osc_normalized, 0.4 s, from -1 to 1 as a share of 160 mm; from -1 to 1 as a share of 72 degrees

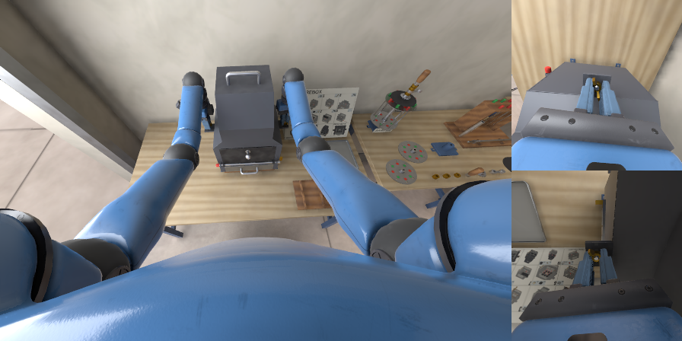R 706 -186 275, 0 -1 -100, -17 98 -1, 16. L 704 194 275, 0 1 -100, 100 -8 0, 16. Base. Camera 95 -4 905, 48 -3 -88, -6 -100 0

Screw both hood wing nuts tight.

[0.000, 0.004, 0.000, 0.002, 0.003, -0.080, 1.00, 0.002, 0.000, 0.000, -0.006, 0.000, -0.079, 1.00, 0.000, 0.000, 0.000]
